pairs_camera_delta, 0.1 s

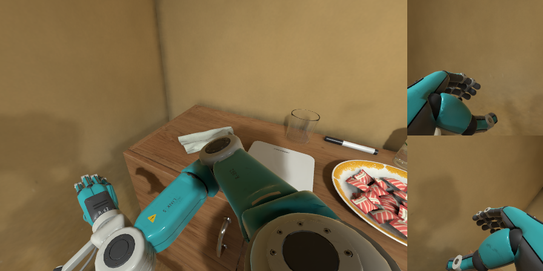R -217 122 327, -60 24 76, -36 -93 1, 55, tips 10 -2 82, 14 63 83, 3 63 83, -8 63 80, -18 62 70. L -347 358 76, -44 -3 90, 87 25 43, 34, tips 10 -9 82, 14 -53 83, 2 -53 83, -8 -54 80, -18 -55 72. Head -60 33. Camera 1134, 0 -84 -55

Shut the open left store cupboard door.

done
